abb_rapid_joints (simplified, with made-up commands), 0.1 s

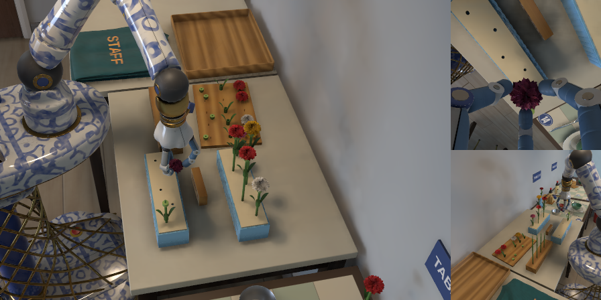R joints 13 30 -62 113 33 57 -6, 252 -359 204, 1 0 -100, 9 -100 0, 36, tips 0 -27 146, 22 13 146, -23 13 146. Torso joints 566. Base. Camera -184 -1195 1225, 40 57 -72, 84 -54 4
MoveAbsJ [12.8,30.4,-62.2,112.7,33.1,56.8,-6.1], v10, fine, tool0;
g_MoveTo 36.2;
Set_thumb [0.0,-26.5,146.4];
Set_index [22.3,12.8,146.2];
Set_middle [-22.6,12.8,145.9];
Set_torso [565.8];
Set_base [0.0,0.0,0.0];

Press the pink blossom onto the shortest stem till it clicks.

MoveAbsJ [20.4,32.2,-62.4,109.5,33.7,59.0,-12.6], v400, fine, tool0;
g_MoveTo 21.3;
Set_thumb [0.0,-22.4,145.0];
Set_index [16.6,9.8,144.2];
Set_middle [-17.2,10.6,144.0];
